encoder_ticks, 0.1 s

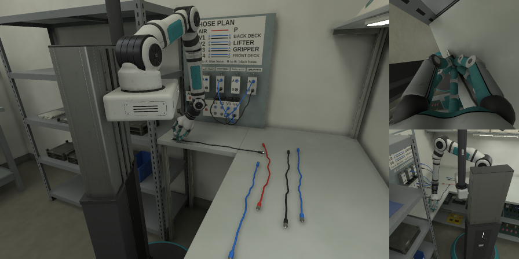R joints -64 63 106 64 36 19, 128 442 25, -51 14 -85, 81 -24 -53, 12, tips 0 -13 146, 12 -4 146, 8 12 146, -8 11 146, -12 -4 146. Torso joints 895. Base. Camera 224 -713 530, 1 93 -37, 100 -2 -2
1319,2763,3255,2778,2453,2266,12,0,-13,146,12,-4,146,8,12,146,-8,11,146,-12,-4,146,895,0,0,2048

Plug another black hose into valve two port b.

1319,2763,3255,2778,2453,2266,5,0,-12,146,10,-3,146,6,9,145,-7,9,145,-9,-3,145,895,0,0,2048
